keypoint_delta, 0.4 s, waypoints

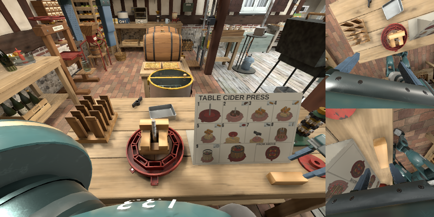R 492 450 213, -53 85 -2, 3 -1 -100, 54. L -173 68 356, 0 100 0, 88 0 -48, 110. Base. Head 29 40. Camera 535, 0 64 76, 100 0 0

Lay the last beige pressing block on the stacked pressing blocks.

R513530486501498504499500504 L500500500499500500499500500 B500500500
